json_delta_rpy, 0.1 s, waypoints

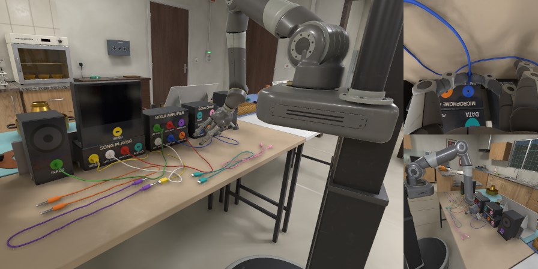R 519 -306 42, 48 -8 -87, 27 96 6, 6, tips 0 -18 158, 30 101 173, 0 11 161, -30 101 173. Base. Camera -7 718 437, 47 -82 -32, -86 -51 4

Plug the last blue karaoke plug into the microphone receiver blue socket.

{"arm": {"position": {"x": 13.1, "y": -3.2, "z": 0.7}, "rotation": {"roll": 0.0, "pitch": -0.1, "yaw": 0.4}, "grip": 0.00, "thumb": {"thumb_x": 0.0, "thumb_y": 13.0, "thumb_z": -8.5}, "index": {"index_x": 0.0, "index_y": -9.2, "index_z": 4.0}, "middle": {"middle_x": 0.0, "middle_y": -19.0, "middle_z": -11.9}, "ring": {"ring_x": 0.0, "ring_y": -9.7, "ring_z": 4.5}}, "base": {"forward": -0.2, "left": 0.0, "turn_left": 0.0}}
